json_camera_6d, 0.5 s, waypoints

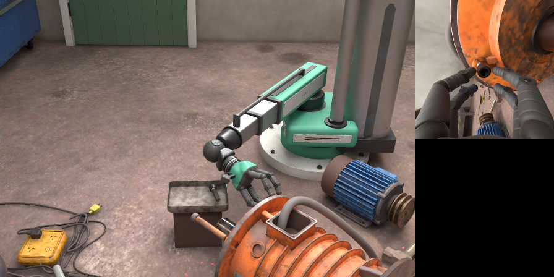R 185 176 1454, 67 55 -49, -35 82 45, 28, tips 18 -22 146, 18 22 146, -18 25 147, -18 -22 146. Camera 1184, -1 -86 -51
{"arm": {"position": [0.185, 0.176, 1.454], "rotation": [-0.654, 0.128, -0.745, -0.348, 0.824, 0.447], "gripper": 0.028, "thumb": [0.018, -0.022, 0.146], "index": [0.018, 0.022, 0.146], "middle": [-0.018, 0.025, 0.147], "ring": [-0.018, -0.022, 0.146]}}

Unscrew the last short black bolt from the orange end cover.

{"arm": {"position": [0.185, 0.164, 1.441], "rotation": [-0.597, 0.802, -0.022, 0.419, 0.336, 0.844], "gripper": 0.028, "thumb": [0.019, -0.022, 0.146], "index": [0.018, 0.023, 0.146], "middle": [-0.018, 0.022, 0.146], "ring": [-0.018, -0.022, 0.146]}}
